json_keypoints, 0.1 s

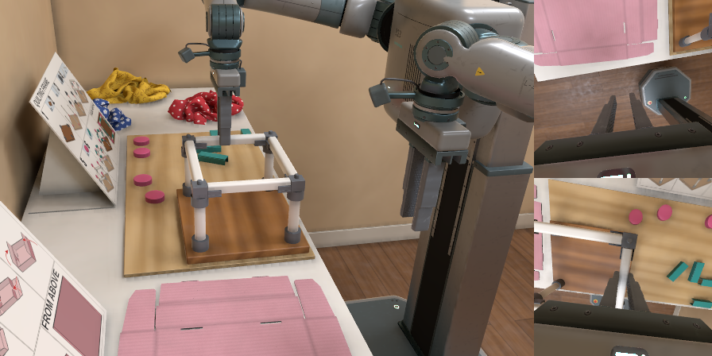R 539 -32 167, 0 0 -100, -1 -100 0, 19. L 313 449 221, 0 0 -100, -2 -100 0, 31. Base. Camera 714 1100 640, -21 -87 -45, -97 22 4
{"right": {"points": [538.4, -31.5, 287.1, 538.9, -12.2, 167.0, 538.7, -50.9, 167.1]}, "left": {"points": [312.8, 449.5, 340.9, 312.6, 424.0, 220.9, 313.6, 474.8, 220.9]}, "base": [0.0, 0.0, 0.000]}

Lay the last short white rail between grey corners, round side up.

{"right": {"points": [538.6, -31.5, 287.0, 538.9, -4.6, 167.0, 538.6, -58.3, 167.0]}, "left": {"points": [313.1, 449.6, 340.8, 313.0, 424.1, 220.8, 313.9, 474.9, 220.7]}, "base": [0.1, 0.0, 0.000]}
